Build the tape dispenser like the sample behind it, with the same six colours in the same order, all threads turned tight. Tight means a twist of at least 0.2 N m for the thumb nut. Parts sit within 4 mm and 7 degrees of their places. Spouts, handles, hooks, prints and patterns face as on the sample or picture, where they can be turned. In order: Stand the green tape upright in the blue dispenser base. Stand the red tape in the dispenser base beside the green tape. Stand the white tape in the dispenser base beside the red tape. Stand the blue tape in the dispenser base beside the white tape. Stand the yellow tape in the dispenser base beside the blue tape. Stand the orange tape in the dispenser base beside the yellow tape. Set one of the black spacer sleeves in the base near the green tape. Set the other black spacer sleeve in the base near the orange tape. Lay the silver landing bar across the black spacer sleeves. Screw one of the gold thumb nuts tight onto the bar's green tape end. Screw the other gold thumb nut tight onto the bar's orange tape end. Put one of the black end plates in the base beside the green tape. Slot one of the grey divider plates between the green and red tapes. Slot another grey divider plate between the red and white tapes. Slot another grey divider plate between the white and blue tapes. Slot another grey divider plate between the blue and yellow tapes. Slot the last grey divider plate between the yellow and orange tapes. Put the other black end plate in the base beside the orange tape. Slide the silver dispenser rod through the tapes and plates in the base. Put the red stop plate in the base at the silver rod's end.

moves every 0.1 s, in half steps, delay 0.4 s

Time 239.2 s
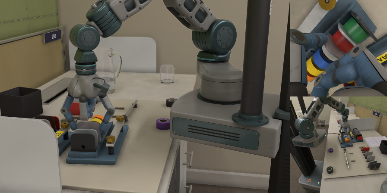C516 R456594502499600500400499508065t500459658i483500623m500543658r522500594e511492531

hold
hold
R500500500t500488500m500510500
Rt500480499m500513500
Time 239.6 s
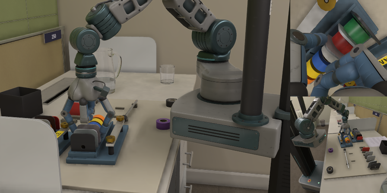C516 R456595502499600500400499508065t500459658i483500623m500543658r522500594e510492531

Rt500479499m500513500
Rt500495500m500505500
Rt500507501m500498500
Rt500511501m500495500
Rt500507500
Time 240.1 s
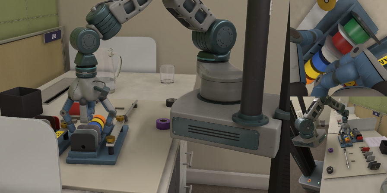C516 R456595502499600500400499508088t500444657i483500623m500551658r522500594e511492531

hold
hold
Rt500501500
hold
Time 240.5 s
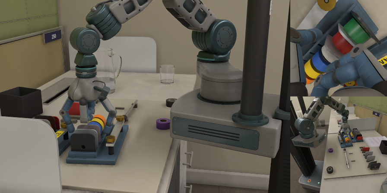C516 R456595502499600500400499508084t500448658i483500623m500551658r522500594e511492531

hold
R496468518500502500500
R490440542
R483452572500502500500
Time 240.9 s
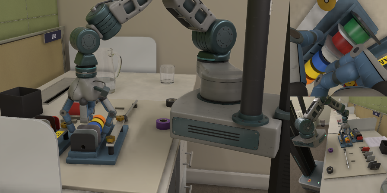C516 R456595502499600500400499508081t500450657i483500623m500550658r522500594e511492531

R476486595500502500500
R473504608499504498500
R475506610e493512546
R475506610502502499500
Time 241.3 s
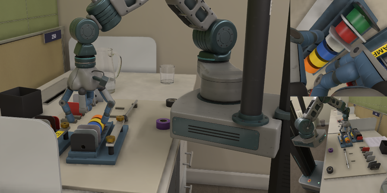C516 R454587507498600500400498509081t500451657i483500623m500550658r522500594e512489534

R473504608503504500500
R473504608
R475504610500504500500
R473504608
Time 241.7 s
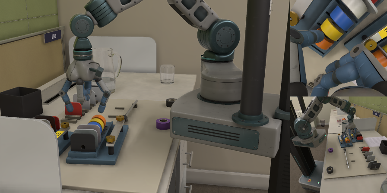C516 R449588530499600499401499511081t500451657i483500623m500550658r522500594e512489543

R473506608500502500500
R475504607500502500500
R475504607500504500500e480530549
R473504608e480536549
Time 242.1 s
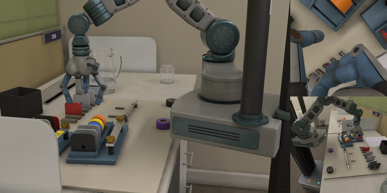C516 R443588553499600500401499513081t500451657i483500623m500550658r522500594e509492553

R474506605503504500500
R476506595
R479504583
R486502560501502502500
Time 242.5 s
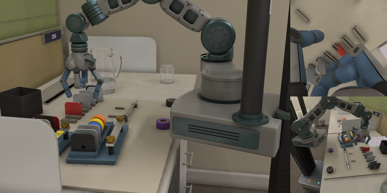C516 R438589576500600499401500515081t500451657i483500623m500550658r522500594e505496564

R490500536
R496500514
hold
R501500502
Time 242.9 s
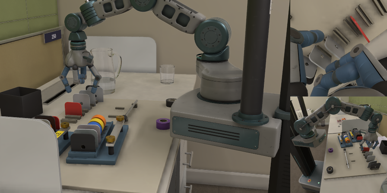C516 R433591596500600500401500517081t500451657i483500623m500550658r522500594e498504574

hold
R500502500
R500518500
R500536500
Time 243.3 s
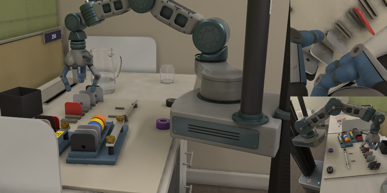C516 R432591598500600500401500517081t500451657i483500623m500550658r522500594e498504575

R500540500
R500532500
R500520500
R500514500
hold
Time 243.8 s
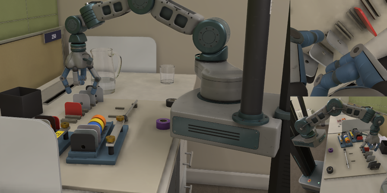C516 R432594598500600500401500517081t500451657i483500623m500550658r522500594e497506575

hold
hold
hold
Rt500508500m500491500
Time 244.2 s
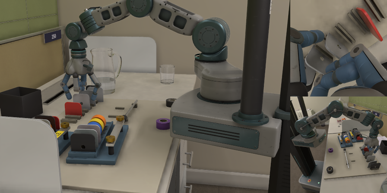C516 R432599598500600500401500517081t500451657i483500623m500550658r522500594e496508576

hold
hold
Rt500503500m500496499
Rt500504500m500495498
Rt500506499m500493497
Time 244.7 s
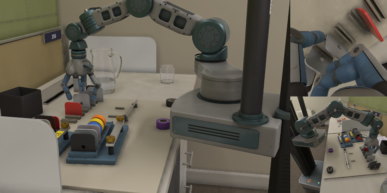C516 R432600598499600500401499517072t500455658i483500623m500546658r522500594e496508576

Rt500507499m500491497
Rt500508498m500489497
Rm500487497
Rt500508497m500485497
hold
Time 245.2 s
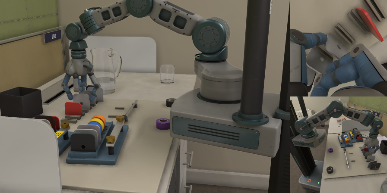C516 R432600598499600500401499517067t500458658i483500623m500543658r522500594e496508576

hold
R500478500
R502452499
R503426488e515470490
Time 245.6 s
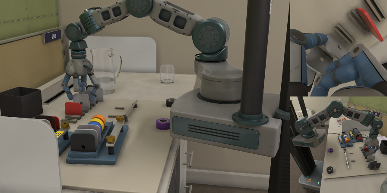C516 R432600598499600500401499517065t500459657i483500623m500543657r522500594e496508576

R508414471e523460481
R515430445499498498500e529460472
R523458420
R527482405500496500500
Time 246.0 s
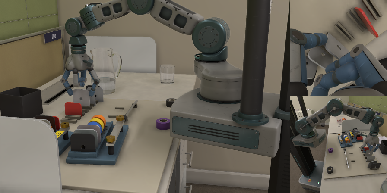C516 R432593598499600500401499517065t500459657i483500623m500542658r522500594e497506575

R527494399
R526498398499498498500
R527500399499498498500
R527500399499496498500
